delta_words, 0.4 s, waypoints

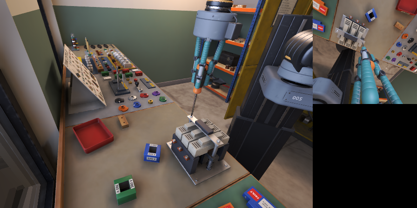R 151 204 466, -3 100 2, -100 -3 -9, 31. Base. Camera 1345, 2 54 84, 100 -4 0

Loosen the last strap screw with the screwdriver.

R up 8 near 1 cw 35 close 11 B500500500
